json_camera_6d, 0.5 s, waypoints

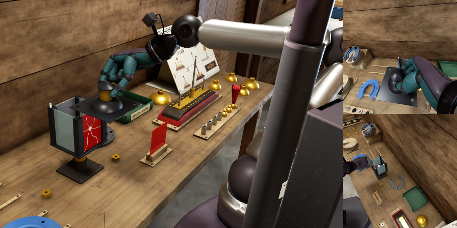R -154 -59 873, -47 88 -9, -76 -36 54, 15, tips 15 27 124, 15 68 125, 7 45 63, -10 42 56, -22 42 51. Camera 665, 8 -88 -46
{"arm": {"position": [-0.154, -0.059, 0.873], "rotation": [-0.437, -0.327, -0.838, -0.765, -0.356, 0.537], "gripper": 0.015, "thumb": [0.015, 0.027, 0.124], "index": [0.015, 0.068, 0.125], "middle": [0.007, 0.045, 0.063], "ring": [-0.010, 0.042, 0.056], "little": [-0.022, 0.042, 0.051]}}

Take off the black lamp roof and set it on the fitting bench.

{"arm": {"position": [-0.144, 0.135, 0.949], "rotation": [-0.439, -0.333, -0.835, -0.761, -0.357, 0.542], "gripper": 0.000, "thumb": [0.016, 0.043, 0.119], "index": [0.018, 0.050, 0.120], "middle": [0.007, 0.045, 0.063], "ring": [-0.011, 0.042, 0.057], "little": [-0.022, 0.042, 0.051]}}
